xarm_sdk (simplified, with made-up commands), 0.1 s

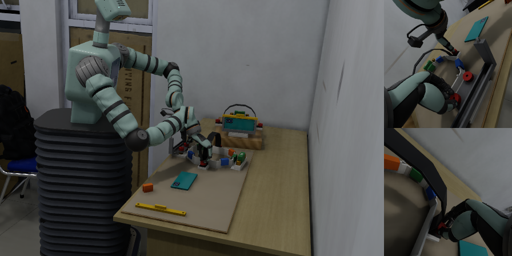R 515 -159 52, 0 1 -100, 78 -62 0, 11, tips 13 27 104, 17 51 106, 4 50 105. L 436 26 65, -1 0 -100, -79 62 1, 11, tips 12 -28 104, 18 -51 105, 3 -52 105. Base. Camera 430 -1714 685, 2 95 -30, 100 0 6
right.set_servo_cartesian([515.3, -158.8, 52.0, -179.9, -0.4, 51.7])
right.set_gripper_position(119)
right.move_thumb(12.7, 26.8, 104.5)
right.move_index(17.5, 51.2, 105.7)
right.move_middle(3.7, 50.1, 104.5)
left.set_servo_cartesian([435.6, 26.4, 64.7, 179.5, -0.3, -128.0])
left.set_gripper_position(118)
left.move_thumb(12.5, -27.6, 104.1)
left.move_index(17.8, -51.0, 105.0)
left.move_middle(3.3, -51.8, 105.3)
base.move(0.0, 0.0, 0.0)

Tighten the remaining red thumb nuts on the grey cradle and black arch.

right.set_servo_cartesian([513.7, -156.8, 55.3, -179.9, -0.3, 46.2])
right.set_gripper_position(129)
right.move_thumb(12.3, 27.5, 105.1)
right.move_index(18.2, 51.8, 105.1)
right.move_middle(3.6, 51.8, 107.1)
left.set_servo_cartesian([436.9, 26.9, 63.0, 179.9, -0.2, -102.0])
left.set_gripper_position(122)
left.move_thumb(12.4, -27.6, 104.0)
left.move_index(17.4, -51.3, 105.1)
left.move_middle(3.1, -52.0, 105.6)
base.move(-0.2, 0.0, 0.0)
